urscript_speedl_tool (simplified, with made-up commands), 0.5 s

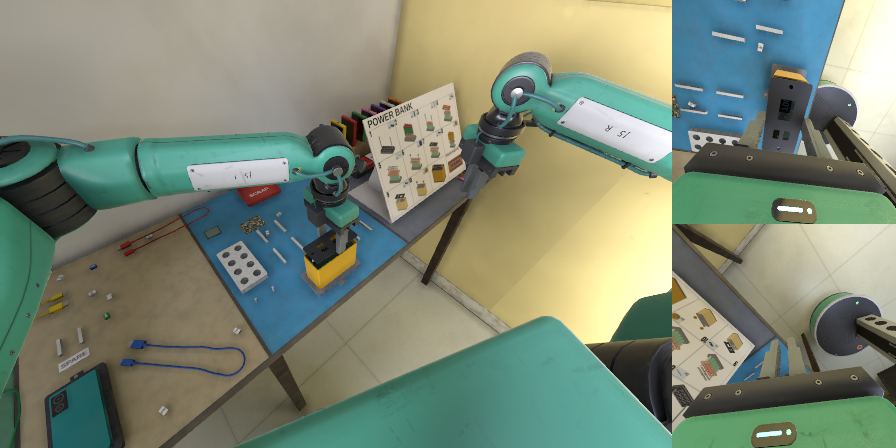R 283 346 425, 0 100 0, 19 0 -98, 11. L -11 431 361, 0 100 0, 66 0 -75, 53. Base. Camera 559, 0 73 68, 100 0 0

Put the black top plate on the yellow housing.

right: speedl(in_tool([0.000, 0.000, 0.000, 0.00, 0.00, 0.00]), a=5)
right: rq_move(229)
left: speedl(in_tool([0.000, 0.000, 0.014, 0.00, 0.00, 0.00]), a=5)
left: rq_move(142)
set_base([0.000, 0.000, 0.000])
